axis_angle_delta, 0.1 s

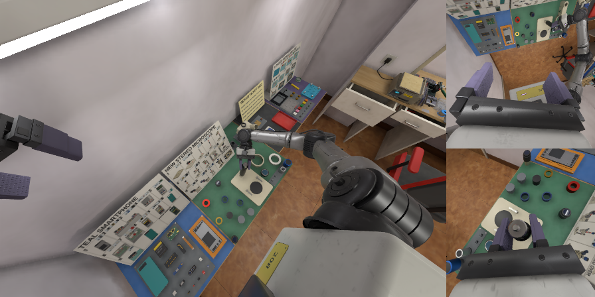R 308 -336 198, -52 60 -61, 75 66 0, 33. L 460 83 753, -16 -22 -96, -26 -93 26, 94. Base. Camera 203 -47 971, 31 -34 -89, -74 -68 0

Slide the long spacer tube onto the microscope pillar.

right position: 0.0 0.0 -2.7; rotation: -0.96 0.24 0.13 0.2; gripper: 2.0
left position: 0.0 0.0 0.0
